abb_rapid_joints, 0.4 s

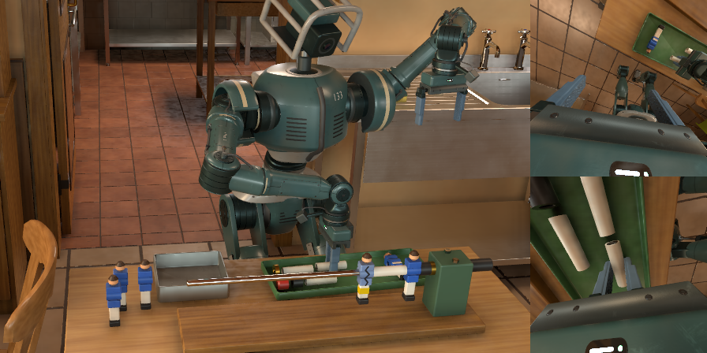R joints 82 29 -100 109 -102 79 2, 389 -73 22, 1 0 -100, -99 17 -1, 21. L joints -14 137 43 109 139 -92 44, 345 234 372, 0 0 -100, 0 -100 0, 110. Torso joints 355. Base. Camera 1870 -972 984, -83 39 -39, 41 91 5
T_ROB_R: MoveAbsJ [82.1,28.9,-99.8,109.3,-101.6,79.5,1.7], vmax, fine, tool0;
T_ROB_R: g_MoveTo 20.7;
T_ROB_L: MoveAbsJ [-13.8,136.6,43.0,109.1,139.3,-91.9,44.0], vmax, fine, tool0;
T_ROB_L: g_MoveTo 110.0;
Set_torso [355.1];
Set_base [0.0,0.0,0.0];

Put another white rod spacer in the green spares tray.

T_ROB_R: MoveAbsJ [81.9,29.2,-99.9,109.4,-101.9,79.1,1.3], vmax, fine, tool0;
T_ROB_R: g_MoveTo 0.4;
Set_base [0.0,-0.1,0.0];
